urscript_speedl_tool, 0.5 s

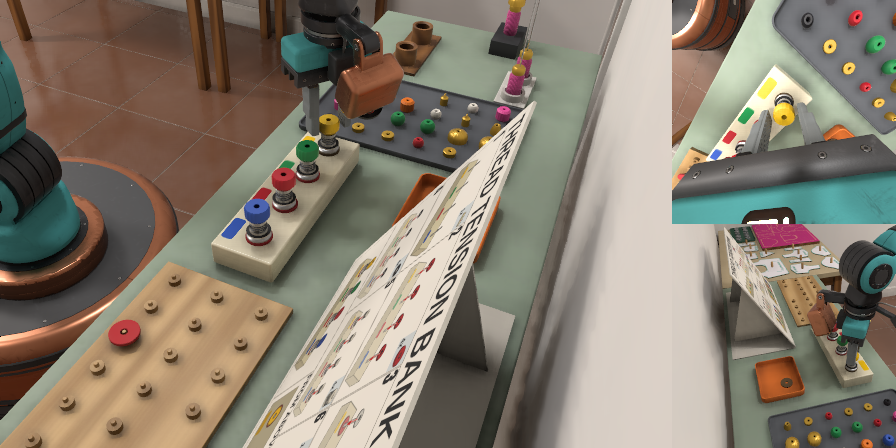R 1 453 693, 0 100 0, 88 0 48, 37. Camera 536, 2 68 73, 100 -2 0

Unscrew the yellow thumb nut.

speedl(in_tool([0.001, 0.001, 0.000, -0.01, 0.00, 1.99]), a=5)
rq_move(170)
